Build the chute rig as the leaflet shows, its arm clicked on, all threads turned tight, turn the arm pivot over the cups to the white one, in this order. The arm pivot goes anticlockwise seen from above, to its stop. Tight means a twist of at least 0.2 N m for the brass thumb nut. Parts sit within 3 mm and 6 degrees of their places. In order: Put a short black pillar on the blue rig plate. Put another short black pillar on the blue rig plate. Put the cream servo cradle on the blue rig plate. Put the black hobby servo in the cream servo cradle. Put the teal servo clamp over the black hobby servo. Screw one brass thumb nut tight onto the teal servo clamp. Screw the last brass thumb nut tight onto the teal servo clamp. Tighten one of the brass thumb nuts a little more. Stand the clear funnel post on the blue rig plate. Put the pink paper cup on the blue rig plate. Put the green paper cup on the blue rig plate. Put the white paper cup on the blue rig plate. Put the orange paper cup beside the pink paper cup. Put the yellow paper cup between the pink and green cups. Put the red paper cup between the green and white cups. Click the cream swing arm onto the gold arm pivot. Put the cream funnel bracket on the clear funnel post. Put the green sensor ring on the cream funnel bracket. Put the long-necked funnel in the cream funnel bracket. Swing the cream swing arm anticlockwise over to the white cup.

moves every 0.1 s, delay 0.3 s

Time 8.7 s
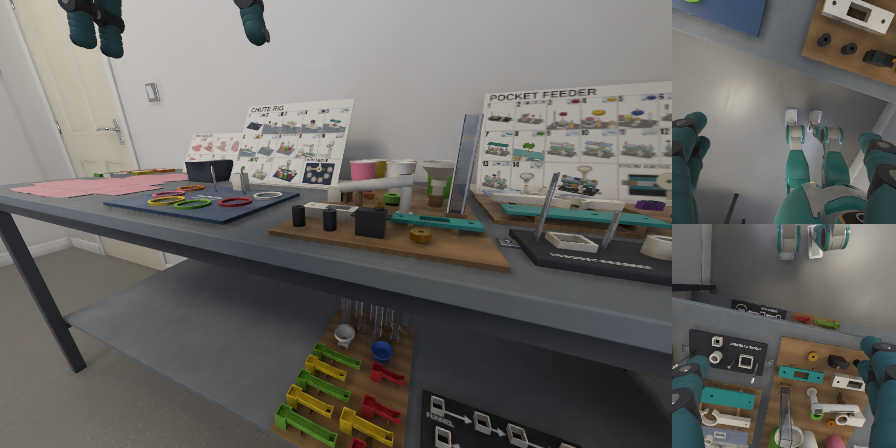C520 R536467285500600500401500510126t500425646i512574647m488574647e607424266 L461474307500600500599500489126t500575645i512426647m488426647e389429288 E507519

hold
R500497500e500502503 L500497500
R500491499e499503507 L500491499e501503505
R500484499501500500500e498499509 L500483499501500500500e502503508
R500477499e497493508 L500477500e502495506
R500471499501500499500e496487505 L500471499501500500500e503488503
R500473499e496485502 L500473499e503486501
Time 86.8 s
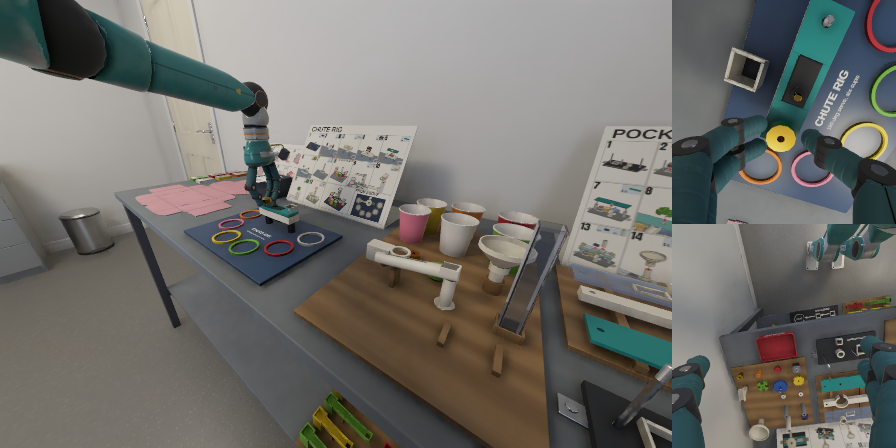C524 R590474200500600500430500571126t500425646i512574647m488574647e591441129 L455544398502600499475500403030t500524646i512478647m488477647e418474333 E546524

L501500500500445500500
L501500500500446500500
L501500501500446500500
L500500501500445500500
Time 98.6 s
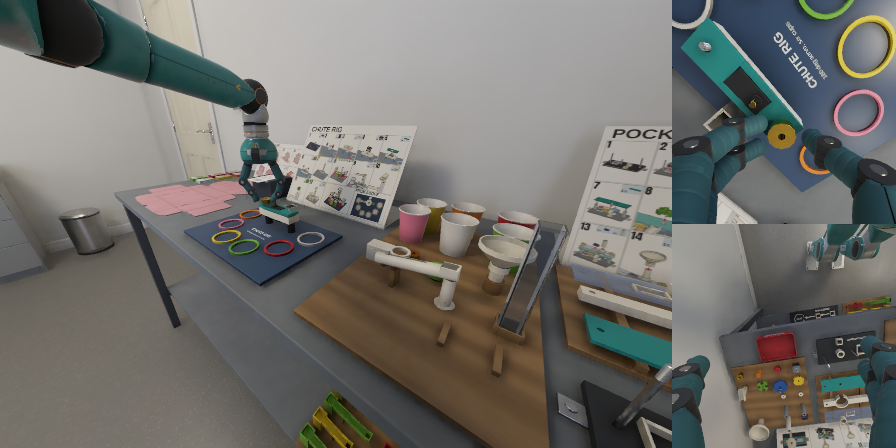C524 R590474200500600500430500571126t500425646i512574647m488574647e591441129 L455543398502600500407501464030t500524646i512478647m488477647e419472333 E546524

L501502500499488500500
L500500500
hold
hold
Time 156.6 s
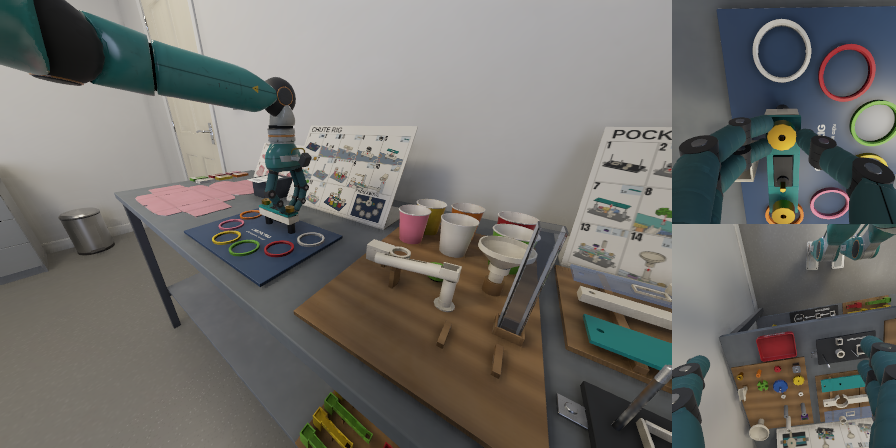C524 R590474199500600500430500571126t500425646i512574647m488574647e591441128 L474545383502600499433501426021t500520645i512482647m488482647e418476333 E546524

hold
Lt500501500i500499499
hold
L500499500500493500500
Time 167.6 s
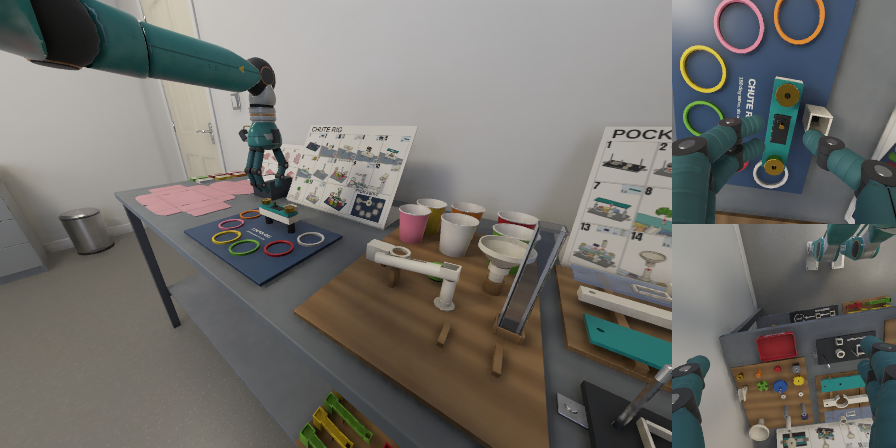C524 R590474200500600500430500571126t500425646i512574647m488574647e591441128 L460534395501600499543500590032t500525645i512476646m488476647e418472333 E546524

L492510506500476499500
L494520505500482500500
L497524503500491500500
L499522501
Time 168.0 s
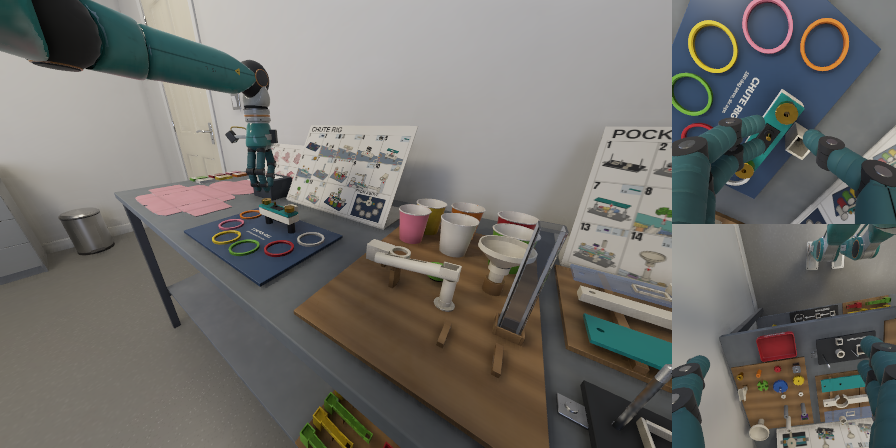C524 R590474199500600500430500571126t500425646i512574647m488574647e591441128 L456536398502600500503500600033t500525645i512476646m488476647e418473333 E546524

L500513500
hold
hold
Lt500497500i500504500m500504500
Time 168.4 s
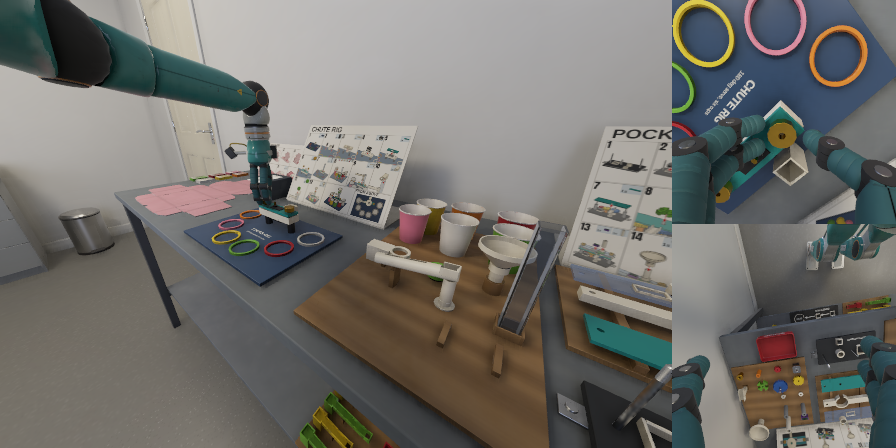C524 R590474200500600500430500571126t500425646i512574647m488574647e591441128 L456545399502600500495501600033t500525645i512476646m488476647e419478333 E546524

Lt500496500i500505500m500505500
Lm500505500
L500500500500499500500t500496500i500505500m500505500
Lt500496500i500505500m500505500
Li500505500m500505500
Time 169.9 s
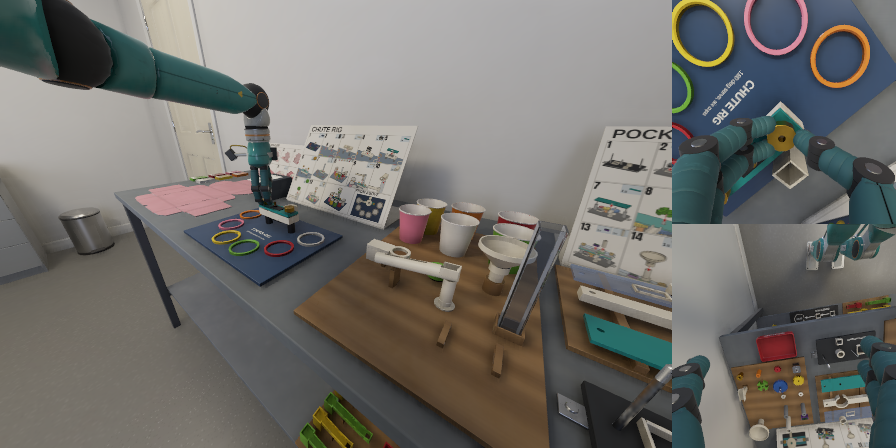C524 R590474200500600500430500571126t500425646i512574647m488574647e591441128 L456545399502600500495501600014t500516644i512485645m488485646e419478333 E546524

L500499500500526500500
L500499500500526500500
L500500500501526500500
L500500500501527500500
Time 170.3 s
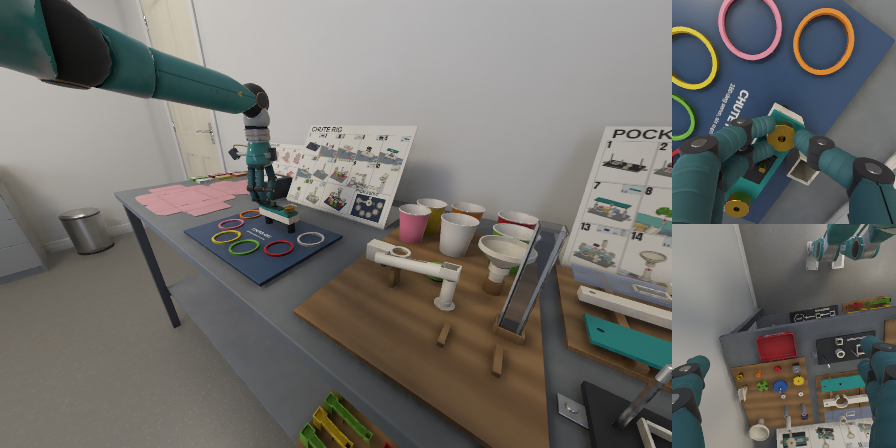C524 R590474199500600500430500571126t500425646i512574647m488574647e591441128 L456545399502600500530500595014t500516644i512485645m488485646e419478333 E546524

L500499500500525500500
L500499500500519500500
L500500500500512500500
L500500500501509500500
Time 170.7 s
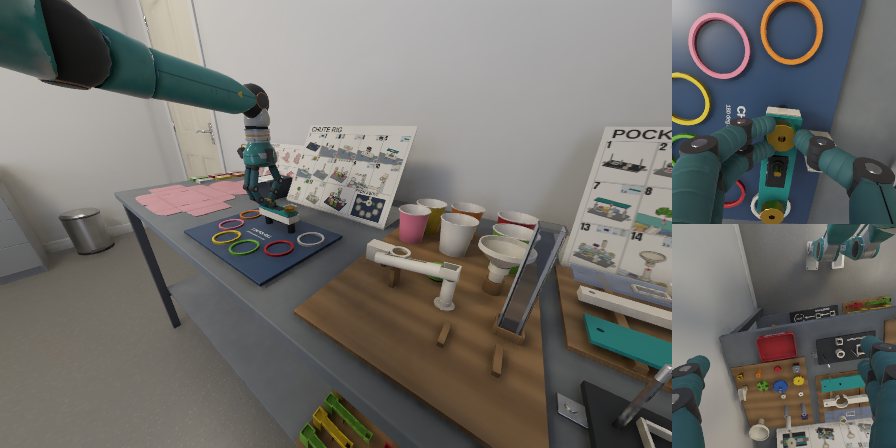C524 R590474199500600500430500571126t500425646i512574647m488574647e591441128 L456545399503600500564499576014t500516644i512485646m488486646e419478333 E546524

L500499500501509500500
L500499500500509500500
L500500500500509500500
L500500500500509500500
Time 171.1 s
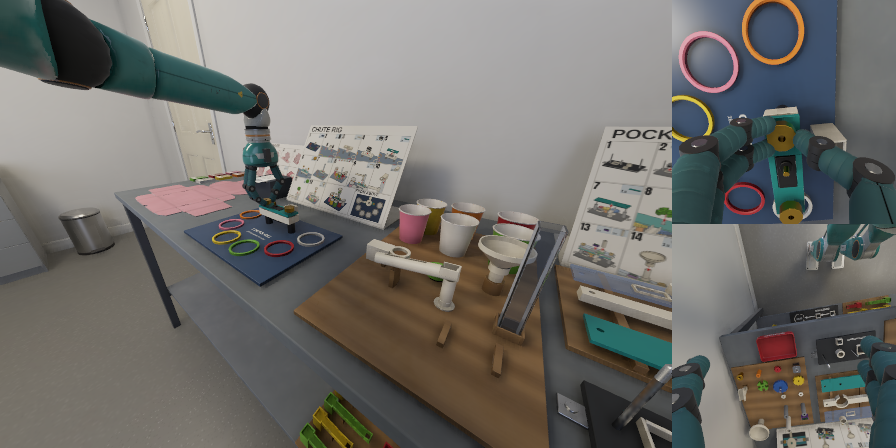C524 R590474199500600500430500571126t500425646i512574647m488574647e591441128 L456545399502600500576498565014t500516644i512485646m488486646e419478333 E546524

L499499500500509500500
L500499500500509500500
L500500500500509500500
L500500500501509500500
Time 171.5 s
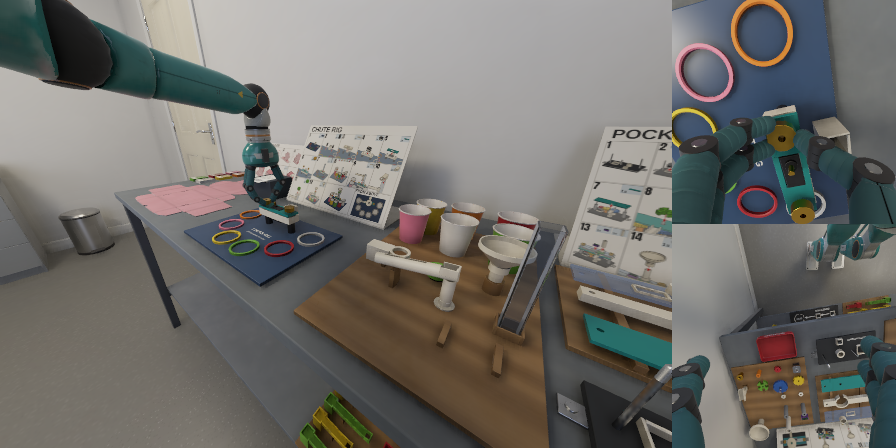C524 R590474200500600500430500571126t500425646i512574647m488574647e591441128 L456545399502600500584498555014t500517644i512485646m488486646e419478333 E546524

L499499500501510500500
L499499501500510500500
L499500501500509500500
L500500501500509499500
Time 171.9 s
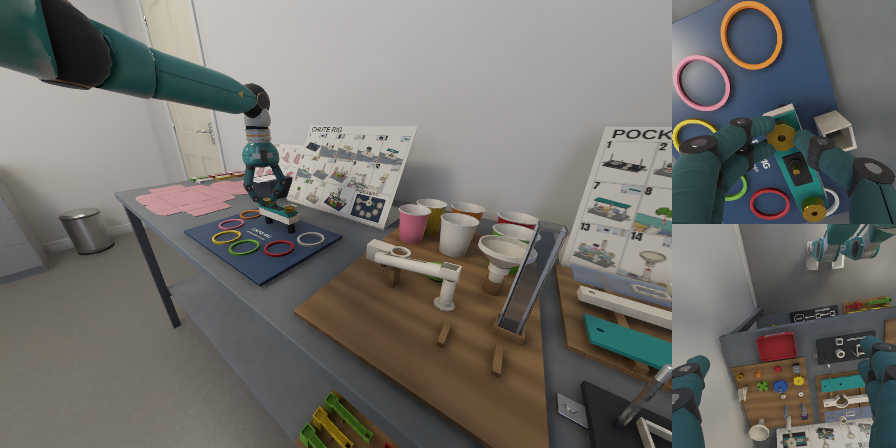C524 R590474200500600500430500571126t500425646i512574647m488574647e591441129 L456545399502600500590498543014t500517644i512485646m488486646e419477333 E546524

L499499501500509499500
L499499501500509500500
L500500501501509500500
L500500501501509500500
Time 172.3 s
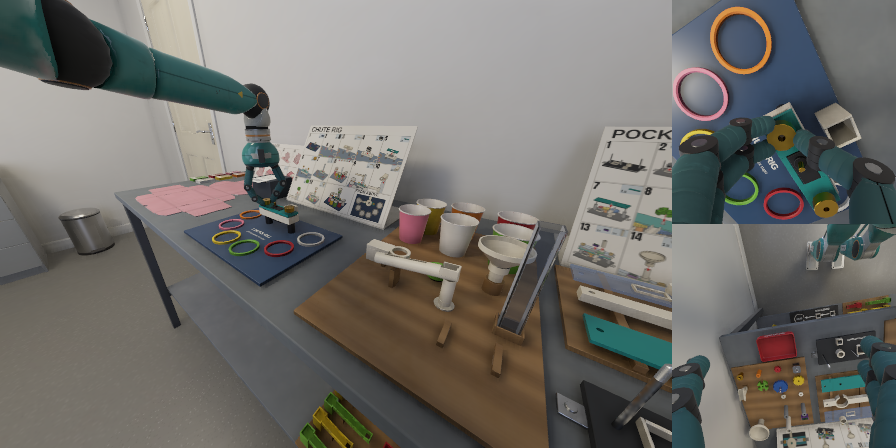C524 R590474200500600500430500571126t500425646i512574647m488574647e591441129 L456545399503600499595498530014t500517644i512484646m488486646e419478333 E546524

L499499501500509500500t500472485i500526488m500522490
L499499502500509500500
L500500503500509499500m500518491
L500500503501509499500
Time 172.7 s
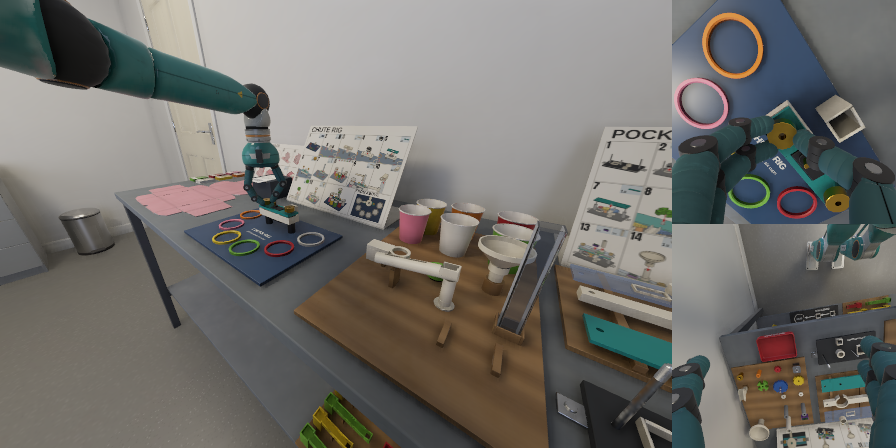C524 R590474199500600500430500571126t500425646i512574647m488574647e591441129 L456545398502600499598498517013t500516644i512484646m488488645e419478333 E546524

L500499502501510500500
L500499502500516500500
L500500502500522500500
L501500502500519499500i500528487m500517492
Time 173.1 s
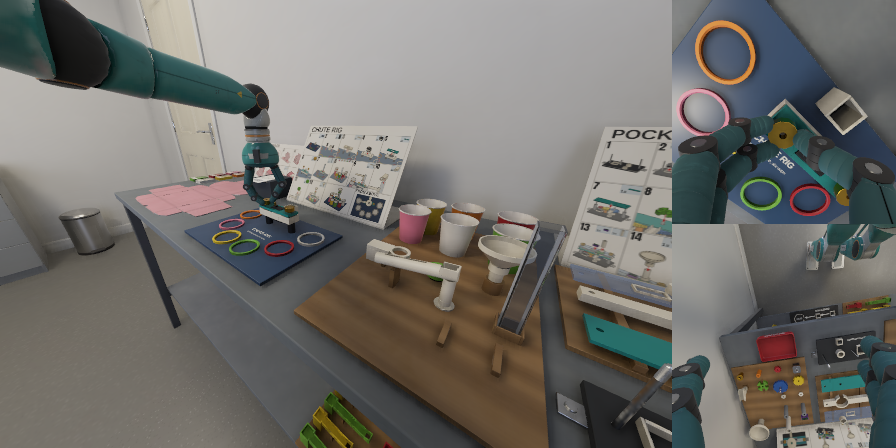C524 R590474199500600500430500571126t500425646i512574647m488574647e591441129 L456545398502600500600498504013t500516644i512483646m488489645e419478333 E546524

L501499502500513499500
L501499501500510500500
L501500501501510500500
L501500501500510499500
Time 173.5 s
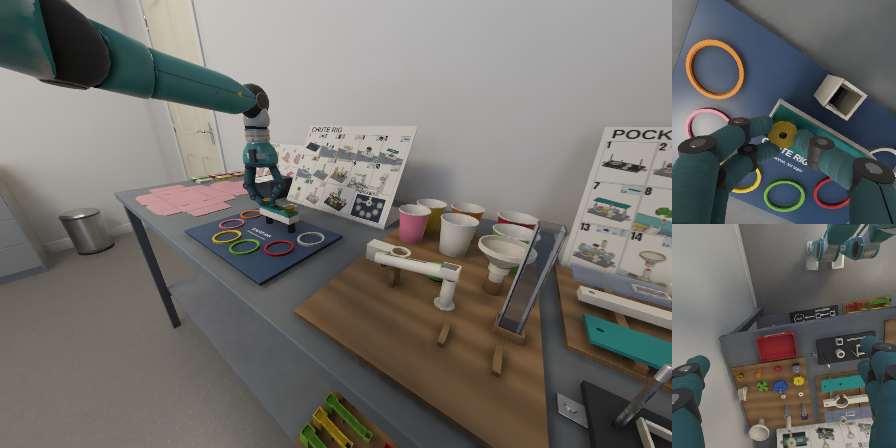C524 R590474199500600500430500571126t500425646i512574647m488574647e591441129 L456545398502600499598498478013t500516644i512483646m488490645e419478333 E546524

L501499501500509499500
L502500501500509500500
L501500501500509500500i500529486m500515493
L501499501500510499500
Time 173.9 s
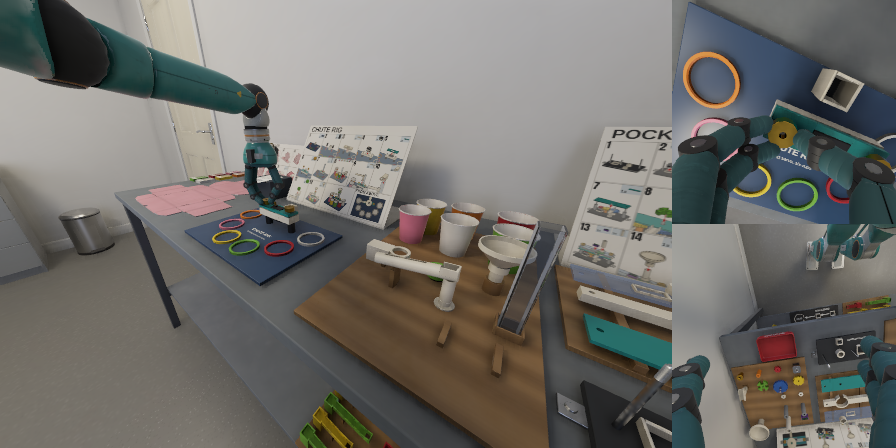C524 R590474200500600500430500571126t500425646i512574647m488574647e591441129 L456545398502600500594498466013t500516644i512483646m488490645e419477333 E546524

L501499501500510499500
L501500501500509500500
L501500501500510500500
L501499500500517499500
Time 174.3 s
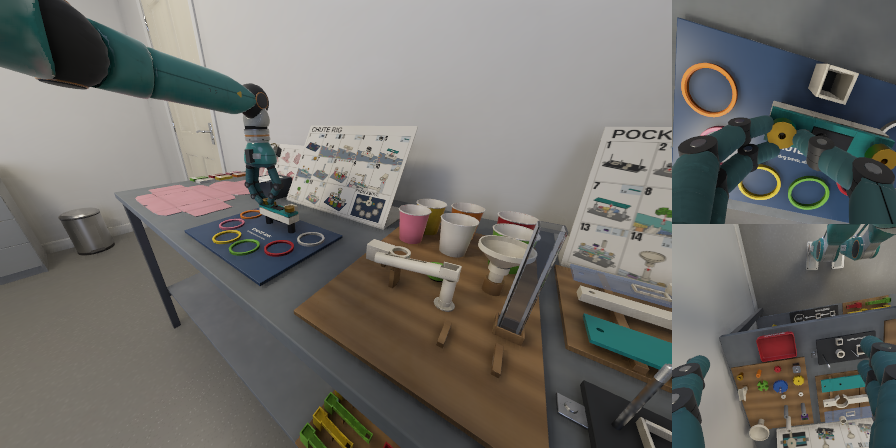C524 R590474200500600500430500571126t500425646i512574647m488574647e591441129 L456545398502600499588498453013t500516644i512483646m488490645e419477333 E546524

L501499500500524499500
L501500500500527500500
L501499500500527500500
L502499500500527500500
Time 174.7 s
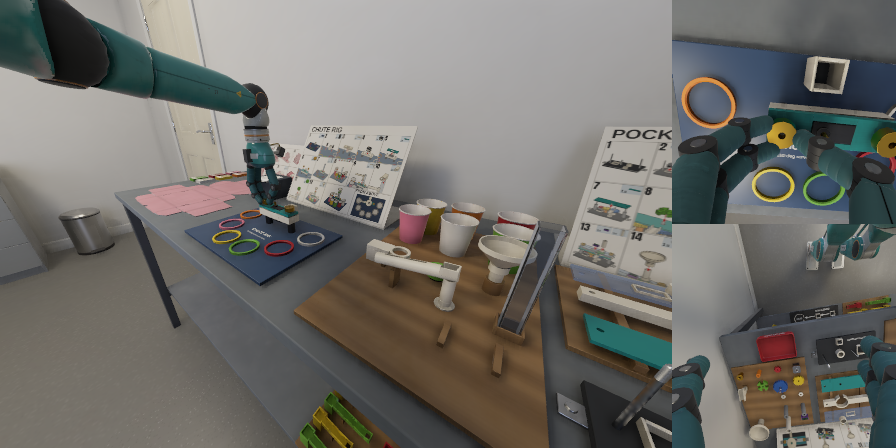C524 R590474200500600500430500571126t500425646i512574647m488574647e591441129 L455545398503600499575498434013t500516644i512483646m488490645e418477333 E546524

L501500500500492500500
Li500531484m500510495
hold
hold
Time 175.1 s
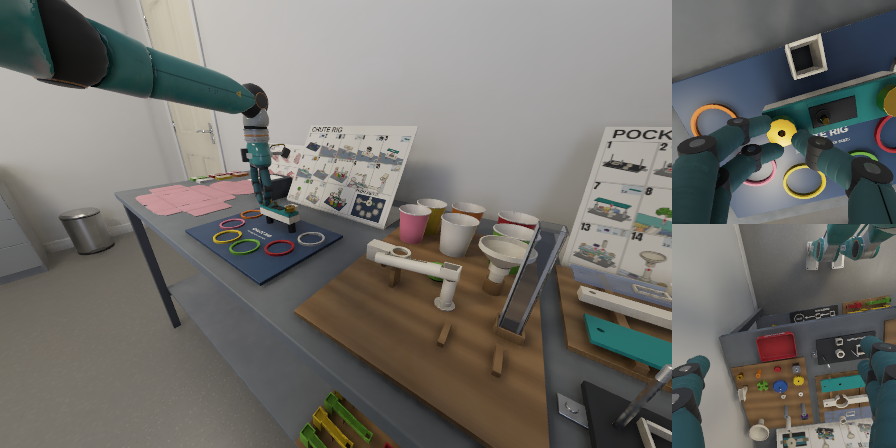C524 R590474200500600500430500571126t500425646i512574647m488574647e591441129 L455545398502600499560498420011t500515643i512482647m488493644e418477333 E546524

hold
L502499501t500483492i500520491m500506497
L502498501t500497499i500504499m500501500
Lt500501500i500499500m500499500
L502497501t500502500i500498500m500498500
L502488500t500503500i500497500m500497500
L503480498t500505500i500496500m500492500
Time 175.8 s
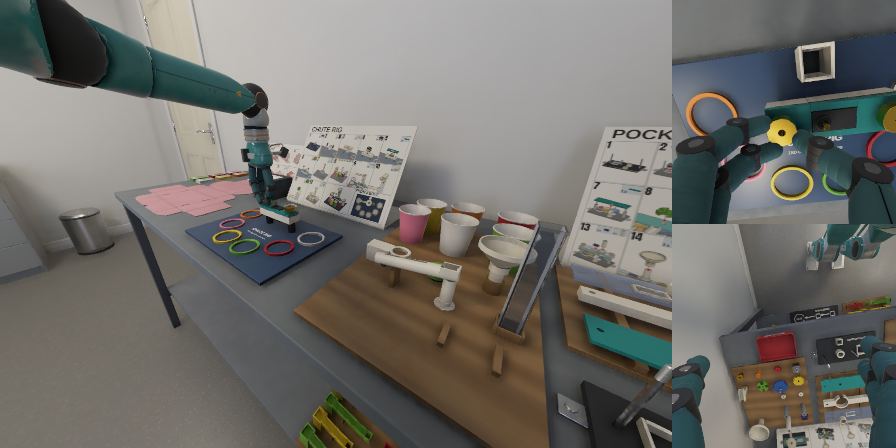C524 R590474200500600500430500571126t500425646i512574647m488574647e591441129 L455545398502600499565498424014t500517644i512481647m488492645e418477333 E546524

L508481489500499500500t500505501i500497500m500488501
L515486479500498500500
L522489468500497500500t500502501m500493501
L528490459
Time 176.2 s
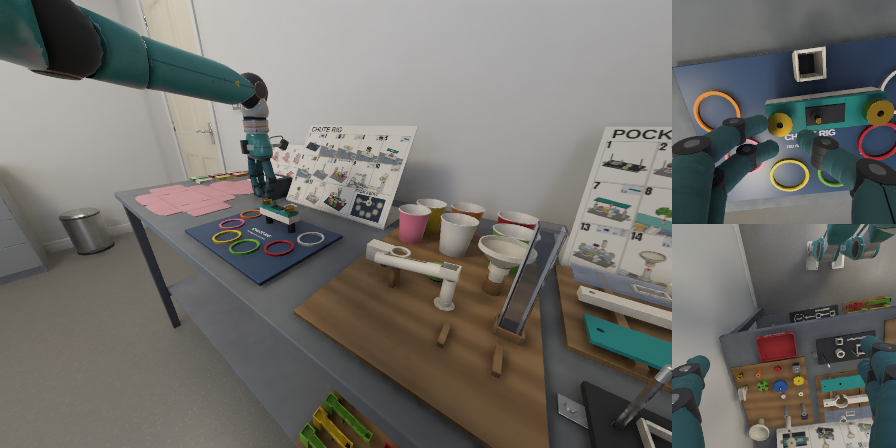C524 R590474199500600500430500571126t500425646i512574647m488574647e591441128 L457538396502600500565499424024t500521644i512477647m488485645e416474332 E546524

L532489454499497499500m500498501
L533488453499497499500
L533488452500497500500t500501500
L534488452500497500500
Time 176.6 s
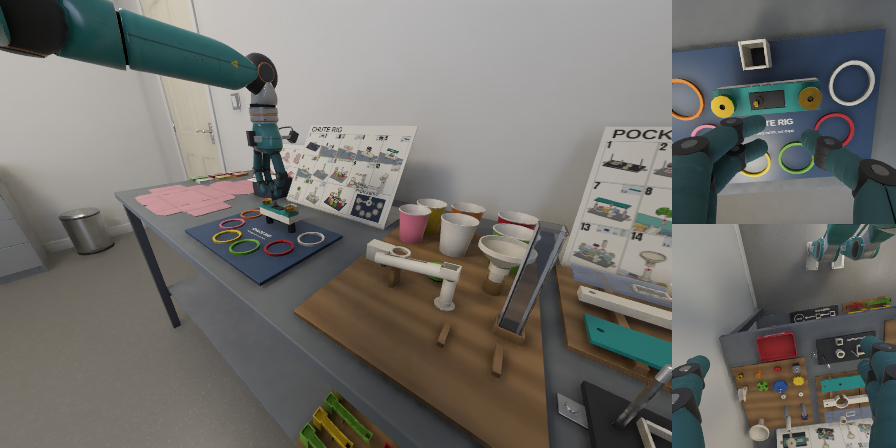C524 R590474199500600500430500571126t500425646i512574647m488574647e591441128 L468533379502600500568499427029t500523645i512476647m488478646e411468330 E546524

L534489452499497500500
L534489452499497499500
L534488452499497499500
L533488452499497500500
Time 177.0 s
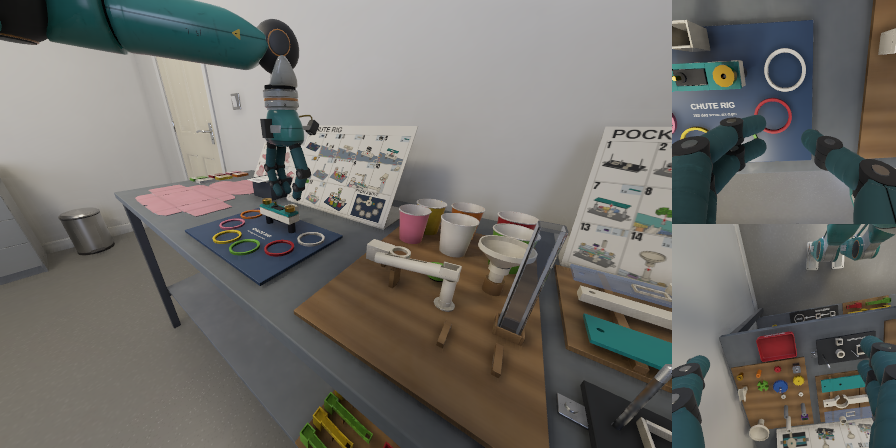C524 R590474200500600500430500571126t500425646i512574647m488574647e591441129 L483528358501600501571500430030t500524645i512476647m488477647e412467331 E546524

L533488452499497500500
L534488453499497500500
L534489453499496500500e539507510
L533489452500496500500
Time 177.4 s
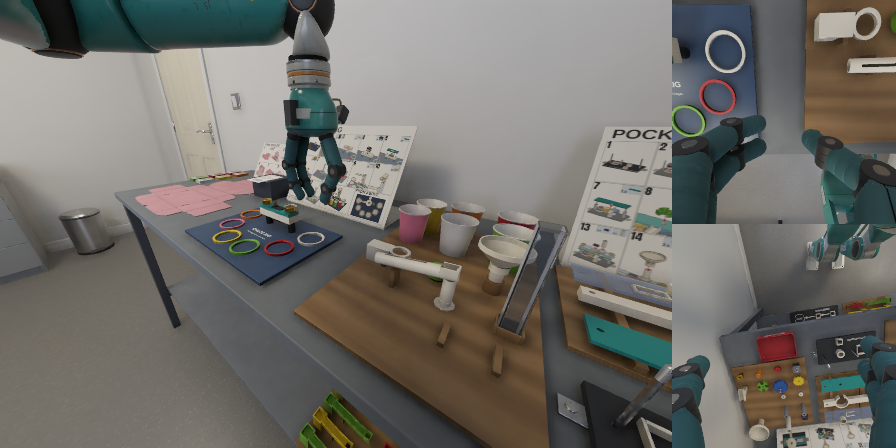C524 R590474200500600500430500571126t500425646i512574647m488574647e591441129 L497523336501600500574499433030t500524645i512476647m488477647e422471334 E546524

L533488452500497500500
L534488452499497499500e551498502
L533488452499497500500e553490499
L533488452499497500500e554484495
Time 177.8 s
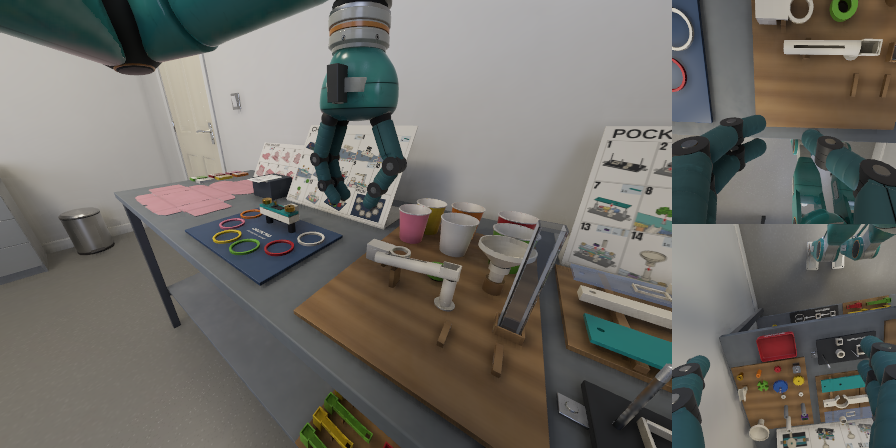C524 R590474200500600500430500571126t500425646i512574647m488574647e591441129 L512518315501600501578500437030t500524645i512476647m488477647e441474338 E546524

L533489452499497500500e555483491
L533488453500497500500e554487486
L529490458e548493484
L524492465499498499500e538495485
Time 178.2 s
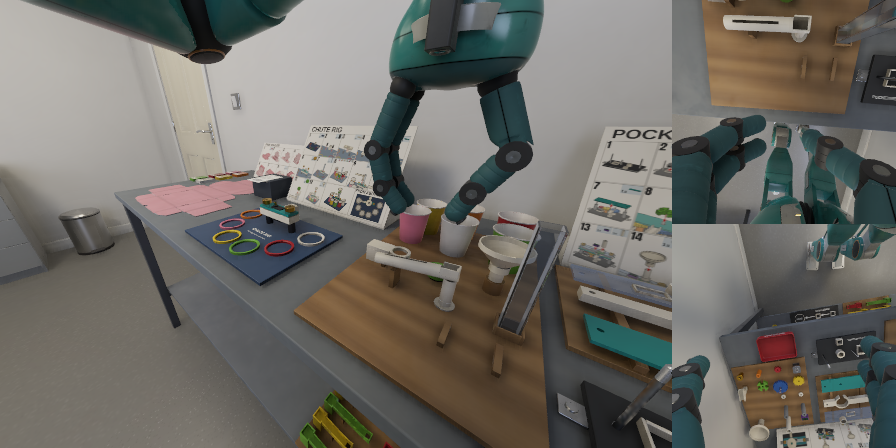C524 R590474200500600500430500571126t500425646i512574647m488574647e591441129 L526512293500600501581500441031t500524645i512476647m488477647e466468336 E546524

L516501476
L509506486
L504505494
L501502499500499500500
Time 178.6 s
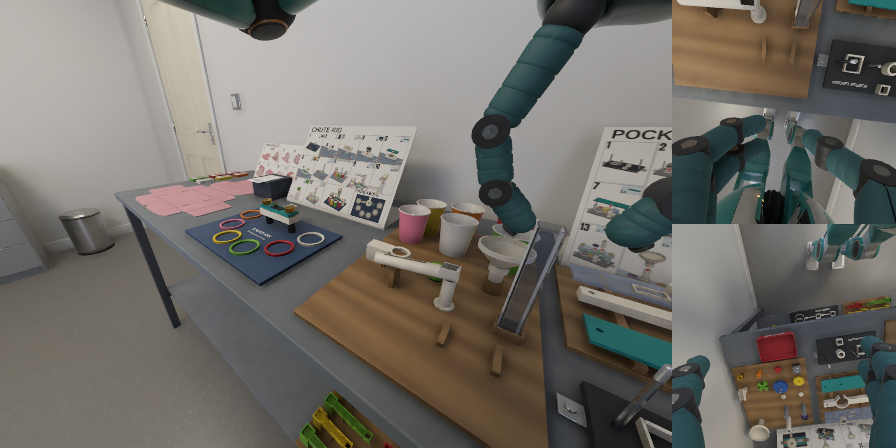C524 R590475200500600500430500571126t500425646i512574647m488574647e591441129 L537510278500600500582500443031t500524645i512476647m488477647e483466329 E546524

hold
hold
B501500500
L500500500 B508503498
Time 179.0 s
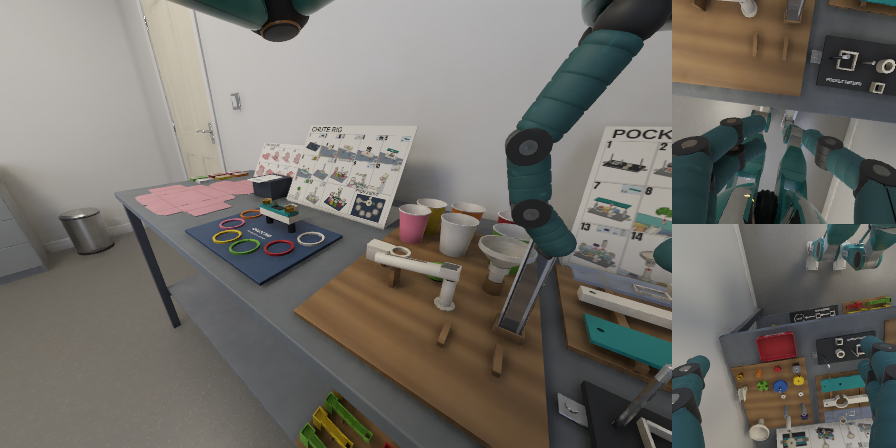C524 R590474200500600500430500571126t500425646i512574647m488574647e591441128 L538511276500600500583500444031t500524645i512476647m488477647e485466328 E546524

B522507495
B536511492
B547514490
B552515489
B552515489
